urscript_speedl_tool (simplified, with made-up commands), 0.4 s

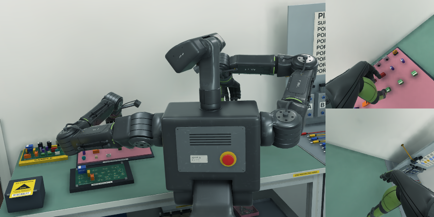R 225 507 1597, 0 100 0, 40 0 92, 96, tips 15 -12 123, 21 106 124, 4 106 125, -13 107 122, -28 104 102. L -241 665 1727, 0 100 -1, 18 -1 -98, 19, tips 14 -23 124, 15 -71 126, 6 -43 74, -10 -40 66, -21 -40 59. Base. Camera 1559, -2 30 95, 100 7 0

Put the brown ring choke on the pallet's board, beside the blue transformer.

right: speedl(in_tool([-0.001, 0.001, 0.000, 0.00, 0.00, 0.00]), a=5)
right: rq_move(0)
right: set_thumb([0.000, 0.000, 0.000])
right: set_index([0.000, 0.000, 0.000])
right: set_middle([0.000, 0.000, 0.000])
right: set_ring([0.000, 0.000, 0.000])
right: set_little([0.000, 0.000, 0.000])
left: speedl(in_tool([0.186, -0.207, 0.014, 0.01, 0.02, 0.02]), a=5)
left: rq_move(203)
left: set_thumb([0.000, 0.000, 0.000])
left: set_index([0.000, 0.000, 0.000])
left: set_middle([0.000, 0.000, 0.000])
left: set_ring([0.000, 0.000, 0.000])
left: set_little([0.000, 0.000, 0.000])
set_base([0.000, 0.000, 0.000])
